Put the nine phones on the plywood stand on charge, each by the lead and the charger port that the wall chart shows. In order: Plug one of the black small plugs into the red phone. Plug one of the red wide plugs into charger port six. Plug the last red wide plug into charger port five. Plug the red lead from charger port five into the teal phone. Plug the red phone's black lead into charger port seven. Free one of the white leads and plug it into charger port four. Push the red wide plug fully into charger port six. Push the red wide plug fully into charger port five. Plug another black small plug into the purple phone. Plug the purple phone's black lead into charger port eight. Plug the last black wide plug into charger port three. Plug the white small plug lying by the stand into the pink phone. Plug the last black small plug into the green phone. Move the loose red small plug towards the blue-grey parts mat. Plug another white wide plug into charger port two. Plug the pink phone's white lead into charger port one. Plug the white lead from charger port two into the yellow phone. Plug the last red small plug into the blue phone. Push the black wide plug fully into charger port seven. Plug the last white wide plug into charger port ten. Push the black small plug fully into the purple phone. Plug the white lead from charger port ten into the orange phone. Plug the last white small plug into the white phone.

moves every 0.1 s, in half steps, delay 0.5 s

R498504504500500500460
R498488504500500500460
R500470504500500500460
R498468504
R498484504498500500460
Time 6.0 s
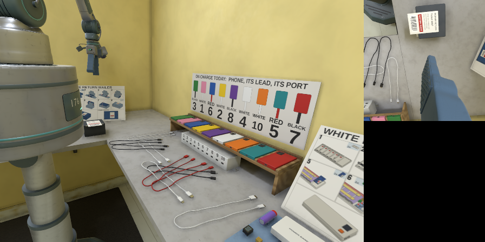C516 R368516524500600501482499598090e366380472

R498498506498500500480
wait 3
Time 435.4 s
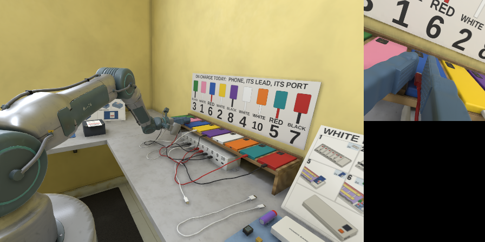C516 R509576509589500545545490411010e438516406

R498502496496502510500
R500502498491502520500
R500502498489502526500
R500502496491502524500
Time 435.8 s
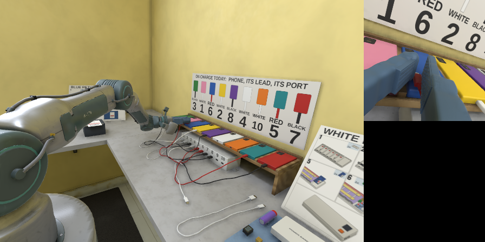C516 R509576509595499530530491405010e435526409

R498502496495502514500
R496502496
R494502496
R494502494
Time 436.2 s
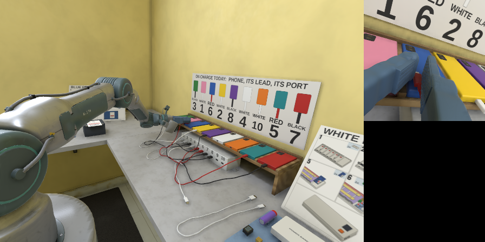C516 R510576509595508529530490405010e435524408

R494502496
hold
R494500498500500500497
hold
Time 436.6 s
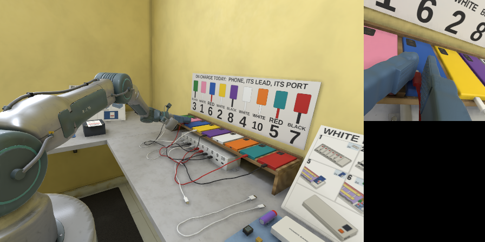C516 R510576508595517527529490405010e435520408

hold
hold
hold
hold
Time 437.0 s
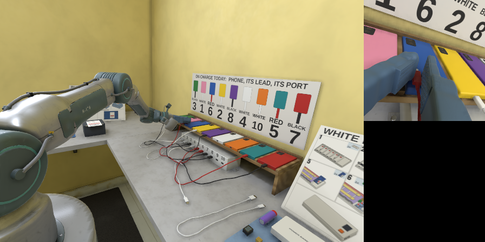C516 R510577508595517527529490405010e435520408

R498502496498500500508
hold
R498502498
R500502498500502502500
R500504498492510506500
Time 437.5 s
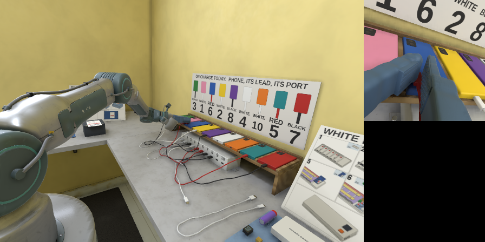C516 R509576508595517528529490405005e435520408

R502506496486516509500
R500504498488512507500
R498504498
hold
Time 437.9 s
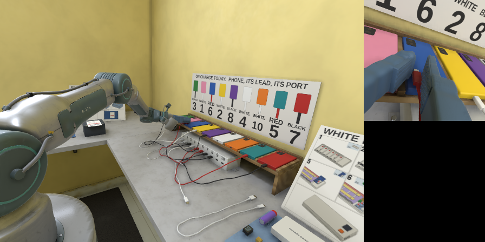C516 R509576508595517527529489405014e435520408

hold
R498502498500500500496
hold
hold
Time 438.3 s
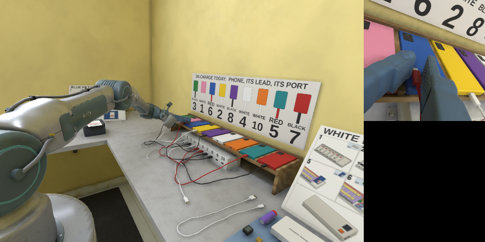C516 R510577508596524518522483404014e435526409

hold
hold
hold
hold
hold
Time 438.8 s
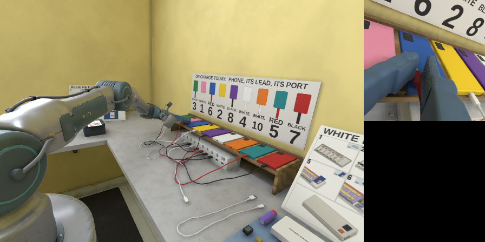C516 R510577508596523518522483404010e435527409

R498502500502492500500
R498502502502482500500
R498502502502476500500
R496504502504478500500
R496504500506484500500
R496506498506490500497
R496506498504494500508
R496506498502498502500
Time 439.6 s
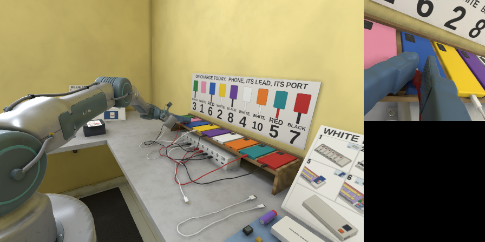C516 R510577508594523523527484405010e435522408

hold
R496506498500500502490
hold
hold
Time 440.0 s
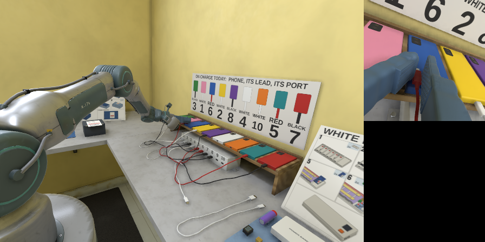C516 R509577509591521535538487409010e436513406

R496506500502492500500
R498514496504486502504
R496514496508484500500
R496516496508486500500
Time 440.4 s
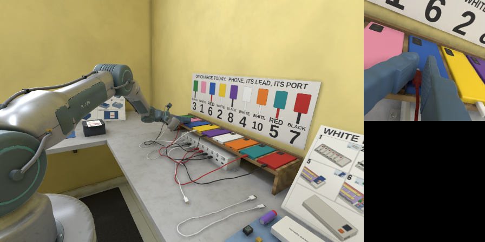C516 R509577509591522536539488409009e437513406

hold
R496508500500498502497
hold
R496508500500500500508
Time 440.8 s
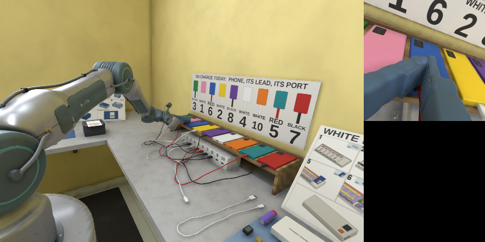C516 R509576509589521541543490410000e437510405

hold
hold
R498496498500500500500
hold
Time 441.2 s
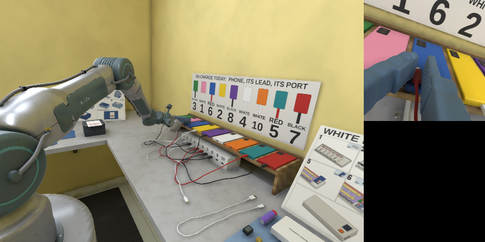C516 R509577508586520546548494413011e438508404

hold
hold
hold
R498502498502498500500
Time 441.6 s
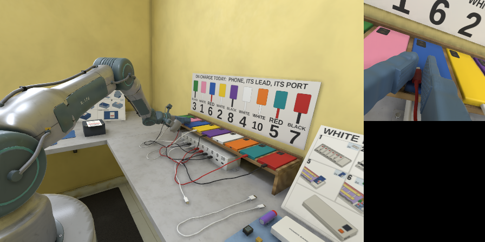C516 R509577508587519546548494413010e438508404

R496508500502496500500
hold
hold
R496504500506500492500
R496500502513502487500
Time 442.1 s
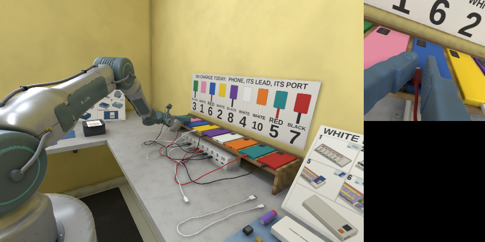C516 R509577509586520546548494413010e438507404

R496500504515504483500
R496500506515504483500
R496504502511502488500
R494508502
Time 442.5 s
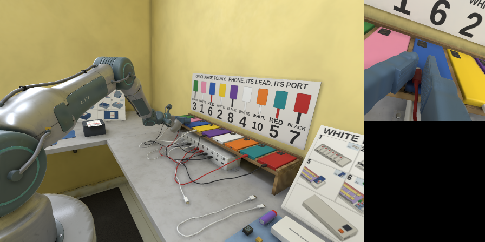C516 R509577509586519548549495413010e438507404

R492512500
R490516498
hold
hold
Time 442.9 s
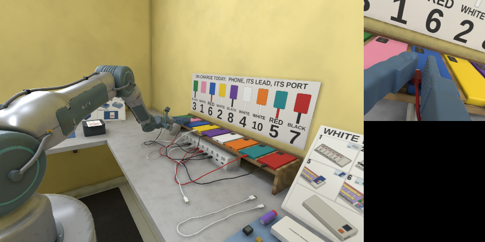C516 R509577509589504546546499411010e438514406

R490514500
R490514502
R490514504
R488514503
